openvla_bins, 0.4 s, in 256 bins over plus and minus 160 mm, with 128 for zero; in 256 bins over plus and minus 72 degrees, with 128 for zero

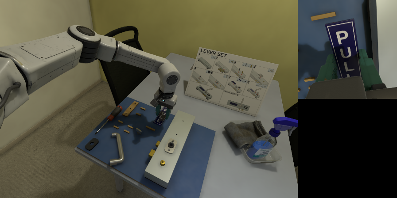R 68 74 800, -6 76 65, 89 34 -32, 40. Base. Camera 1415, 6 -76 -65

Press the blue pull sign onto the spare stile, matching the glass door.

181 143 84 128 128 128 1 128 128 128
